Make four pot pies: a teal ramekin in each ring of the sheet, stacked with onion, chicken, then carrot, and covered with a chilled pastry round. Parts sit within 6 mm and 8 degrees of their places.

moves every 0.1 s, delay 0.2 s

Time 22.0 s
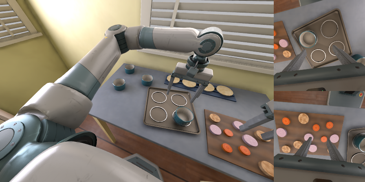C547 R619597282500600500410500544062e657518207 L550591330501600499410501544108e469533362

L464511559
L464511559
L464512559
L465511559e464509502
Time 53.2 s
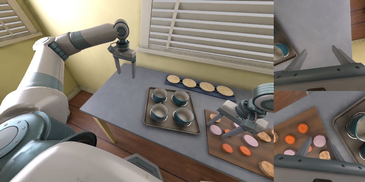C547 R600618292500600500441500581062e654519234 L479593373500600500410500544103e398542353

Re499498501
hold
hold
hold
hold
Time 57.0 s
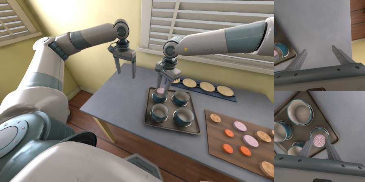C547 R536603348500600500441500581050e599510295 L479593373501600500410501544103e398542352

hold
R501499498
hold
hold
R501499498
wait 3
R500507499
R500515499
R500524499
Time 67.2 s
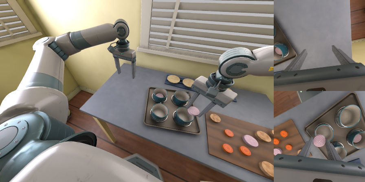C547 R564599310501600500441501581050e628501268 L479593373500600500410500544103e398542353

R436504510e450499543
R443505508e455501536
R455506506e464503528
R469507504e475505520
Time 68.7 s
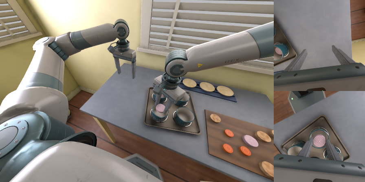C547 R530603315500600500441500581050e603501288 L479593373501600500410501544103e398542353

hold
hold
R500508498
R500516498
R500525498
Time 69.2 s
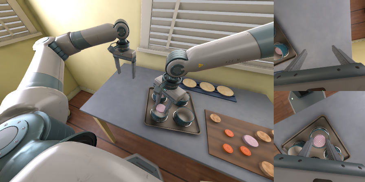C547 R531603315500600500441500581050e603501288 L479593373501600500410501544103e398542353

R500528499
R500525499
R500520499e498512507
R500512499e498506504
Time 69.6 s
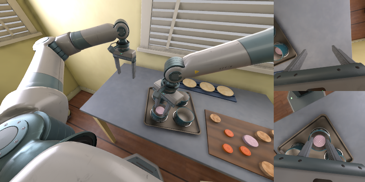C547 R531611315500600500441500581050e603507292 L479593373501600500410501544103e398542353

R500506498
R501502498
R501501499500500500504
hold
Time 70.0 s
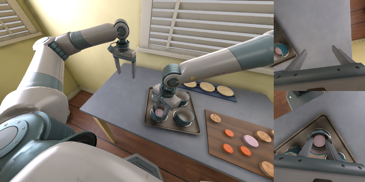C547 R531616315500600500441500581050e602508293 L479593373501600500410501544103e398542352

R501500499500500500496
hold
hold
R500499499
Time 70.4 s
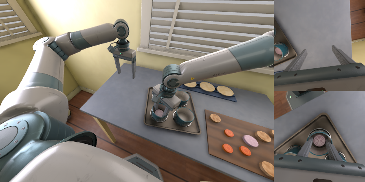C547 R531616315500600500441500581050e602508293 L479593373501600500410501544103e398542353

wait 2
R500488499
R500475498
R501458498
R504447497
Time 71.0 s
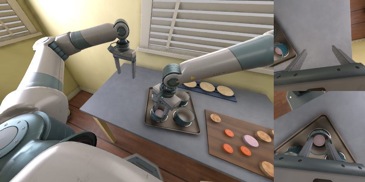C547 R531613315500600500441500581050e602506291 L479593373501600500410501544103e398542352

R514442494e517469472
R525444490500500500512
R541461484
R554480479
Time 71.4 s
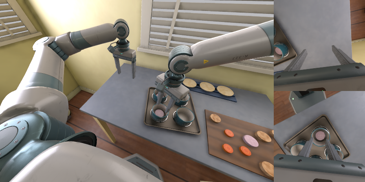C547 R535595314500600500441500581055e608496283 L479593373501600500410501544103e399542352

R563497477e553507456
R566506476e553512454
R566510476e551515452
R565511475e548519451
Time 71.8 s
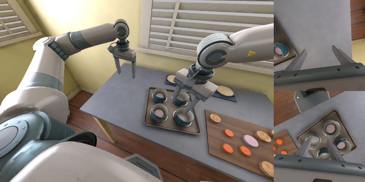C547 R554591308500600500441500581062e625496268 L479593373501600500410501544103e398542353

R565511475e545521448
R565511475e543523445
R565512475e539524443
R565512475e535525442
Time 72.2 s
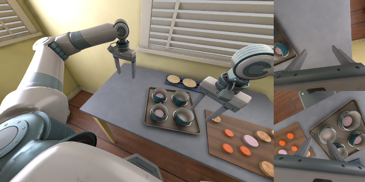C547 R577594300500600500441500581062e642503249 L479593373501600500410501544103e398542353

R565511476e530526442
R565511476e526526441
R565511476e521526442
R565511476e518528443
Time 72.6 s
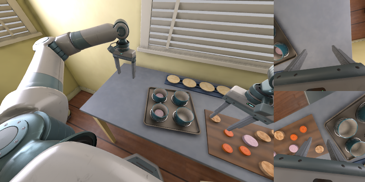C547 R599599292499600500441499581062e653512229 L479593373501600500410501544103e398542353

R565512476e514527445
R563513477e510526451
R556517479e507524459
R546519483e504520471
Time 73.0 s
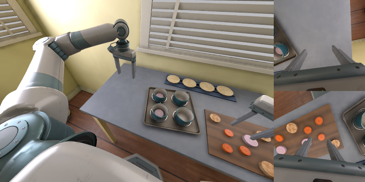C547 R622603285499600500441499581062e659522209 L479593374501600500410500544103e398542353

R531519489
R517517494
R507510497
hold
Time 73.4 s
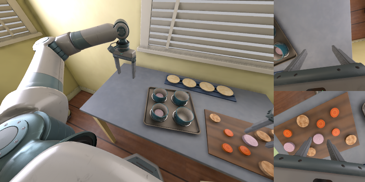C547 R634609281499600500441500581062e660527201 L479593374500600500410500544103e398542353

hold
hold
hold
hold
R499499500
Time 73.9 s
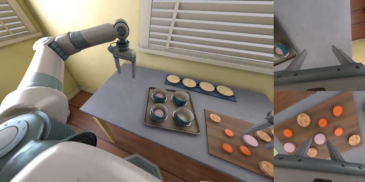C547 R635611280500600500441500581062e660529200 L479593374500600500410500544103e398542353

R498499500
hold
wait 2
R499507500e502507502
R499514500e503513503
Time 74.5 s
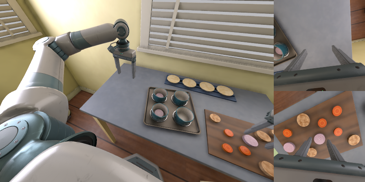C547 R635611280500600500441500581062e660529200 L479593374500600500410500544103e398542353

R499517500
R500514500
R500509500
R499505499
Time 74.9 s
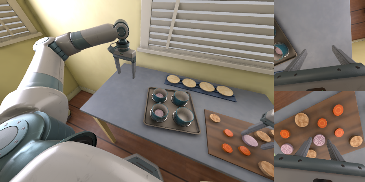C547 R635616281500600500441500581062e661533201 L479593374500600500410500544103e398542353

R499502499
hold
hold
R500499500500501500488
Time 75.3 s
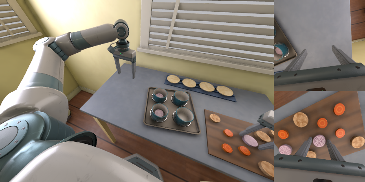C547 R635618280500600500441500581062e661533201 L479593374500600500410500544103e398542353

hold
hold
R499499499
hold
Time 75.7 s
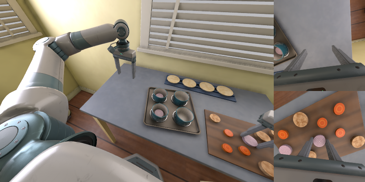C547 R635618281500600500442500581050e661533201 L479593374500600500410500544103e398542353

hold
R499497499
R499488499
R499477500
R496462502
R491454507
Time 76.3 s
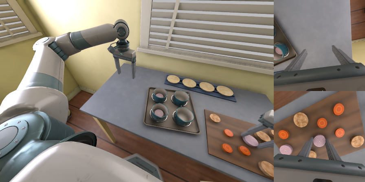C547 R635616281500600500442500581050e661533201 L479593374500600500410500544103e398542353

R480454518e496475523
R469463529e494470540
R460477538e492471553
R454490542e490476560
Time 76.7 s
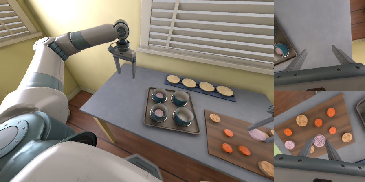C547 R629600286500600500442500581050e659525207 L479593374500600500410500544103e398542353

R452499544e487482565
R452502544e484485565
R452502545e481488564
R452503544e478490563
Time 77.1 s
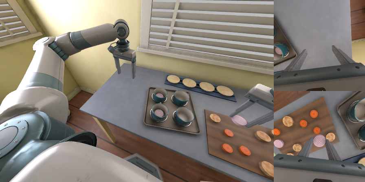C547 R614598301501600499442501581050e655517228 L479593374500600500410500544103e398542353

R451502545e475492562
R451502544e472494561
R452502544e469496559
R453503544e467498556
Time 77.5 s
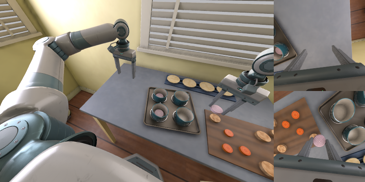C547 R597599316500600499442501581050e646514250 L479593373500600500410500544103e398542353

R452503545e464500555
R453502544e463502552
R457503539e465504546
R464504533e469506538
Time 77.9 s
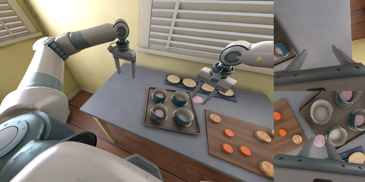C547 R580600331500600499442501581050e633513269 L479593373500600500410500544103e398542353

R474506524e477507527
R483506515
R492504507
R497501502
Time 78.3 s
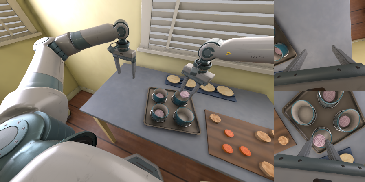C547 R570602341500600499442501581050e624514279 L479593373501600500410500544103e398542352

hold
hold
hold
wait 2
R502499498
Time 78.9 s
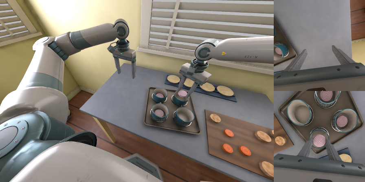C547 R569603342500600500442500581050e623514280 L479593373501600500410501544103e398542352

hold
hold
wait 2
R500507499
R500516499
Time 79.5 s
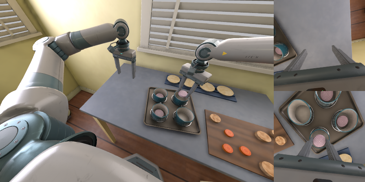C547 R569603342500600500442500581050e624515280 L479593373501600500410501544103e398542352

R500525498
R500529498
R500525498
R500519499
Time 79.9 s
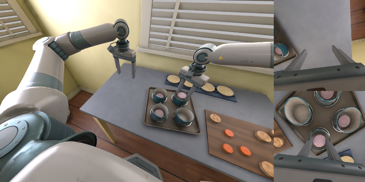C547 R569610342500600500442501581050e624519281 L479593373501600500410501544103e398542352

R500511499
R500506499
R500503499
R500501499501500500504
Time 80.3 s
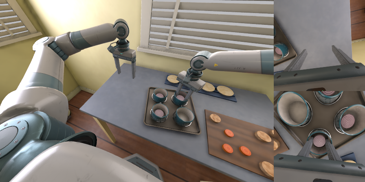C547 R569616342500600500442501581050e624522282 L479593373501600500410501544103e398542352

hold
hold
hold
R501499498500500501496
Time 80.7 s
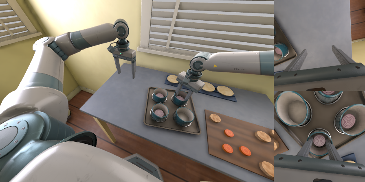C547 R569616342500600500442500581054e624522282 L479593373501600500410501544103e398542352

hold
hold
hold
hold
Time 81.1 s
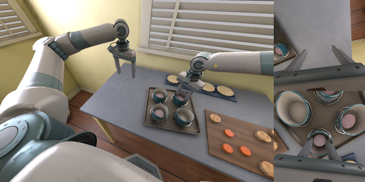C547 R569616342500600500442500581050e625522282 L479593373501600500410501544103e398542352

hold
R500488499e497492500
R500475499
R501457498
R504447495
R514444487
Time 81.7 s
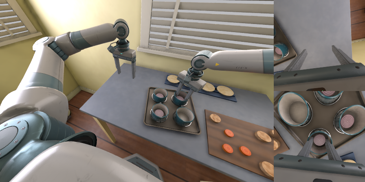C547 R569611342500600500442500581050e624518281 L479593373501600500410501544103e398542352

R526449478500500500512
R539467467e528484460
R548486459e535495454
R553501455e538503450
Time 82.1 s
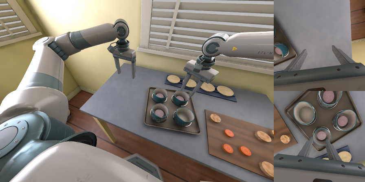C547 R575593338500600501442499581062e630509271 L479593373501600500410501544103e398542352

R554508454e538510448
R554510454e535513447
R554511454e533515445
R554511454e530516443
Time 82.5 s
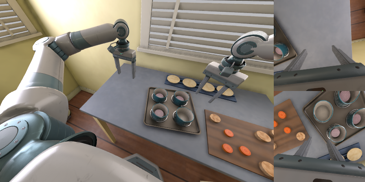C547 R592593323499600501442499581062e644511252 L479593373501600500410501544103e398542353

R554511454
R554511453
R554511453
R553511454e516520440
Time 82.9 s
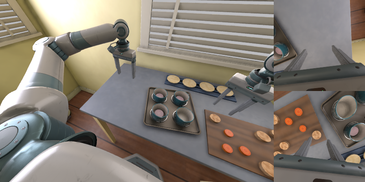C547 R611597308499600501442499581062e654518231 L479593373501600500410501544103e398542353

R553510454e512520441
R553510455e508519444
R553510455
R553511454
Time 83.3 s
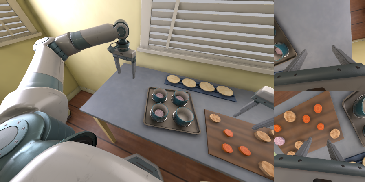C547 R630601293499600501442499581062e659525210 L479593373501600500410501544103e398542353

R554511454
R554511454
R552511455
R547511459
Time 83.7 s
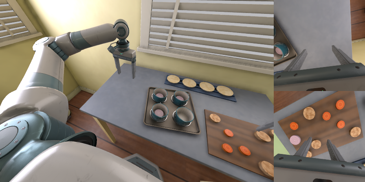C547 R649605278499600501442499581062e660534190 L479593374501600500410500544103e398542353

R540511465
R529510475
R519509483
hold
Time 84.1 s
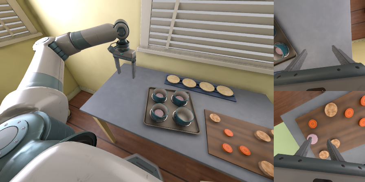C547 R665610265499600501442499581062e658541179 L479593374500600500410500544103e398542353

R503502496
hold
hold
hold
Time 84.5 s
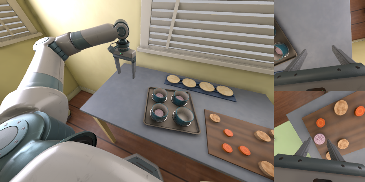C547 R669612262499600500442500581062e658542177 L479593374500600500410500544103e398542353

hold
hold
R497498501
hold
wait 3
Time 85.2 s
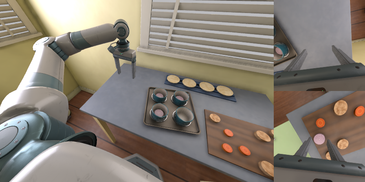C547 R668611262500600500442500581062e658542177 L479593374500600500410500544103e398542353

R499506500
R499513500
R500516499
R500514499
R499509499
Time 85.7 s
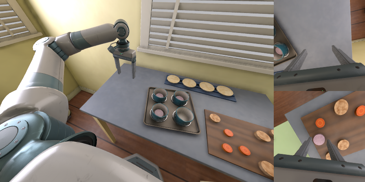C547 R668615262499600500442500581062e658543177 L479593374500600500410500544103e398542353

R499505499
hold
R499500500
hold
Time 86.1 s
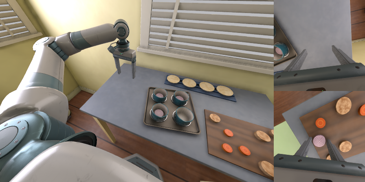C547 R668618262500600500442500581062e658543177 L479593374500600500410500544103e398542353

R499499500500500500488
hold
hold
hold
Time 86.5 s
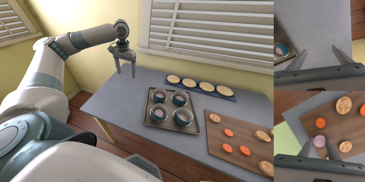C547 R668618262499600500442500581050e658543178 L479593374500600500410500544103e398542353

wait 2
R499493499e500495503
R499482499e500494501
R497467501e500491502
R494454502e500489503
R484449507
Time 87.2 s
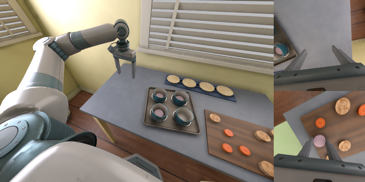C547 R668613262499600500442500581050e658542177 L479593374500600500410500544103e398542353

R469453513
R455465520
R445481525
R440493527e504478534
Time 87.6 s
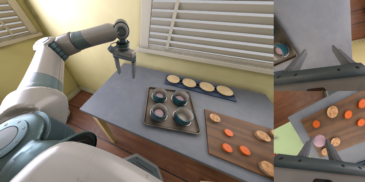C547 R660598266500600500442499581050e658537181 L479593374500600500410500544103e398542353

R438500527
R437502527
R437503528
R437503529e499478552
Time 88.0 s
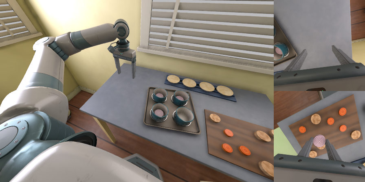C547 R639596275500600500442500581050e660530193 L479593374500600500410500544103e398542353

R437504529e496477557
R437503528e493477559
R437503528e490479562
R437503528e486480565
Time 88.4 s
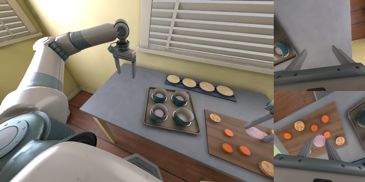C547 R621597284500600500442501581050e659524206 L479593374500600500410500544103e398542353

R437504528e482482567
R437503528e478484568
R437503529e474486569
R437503529e470488568
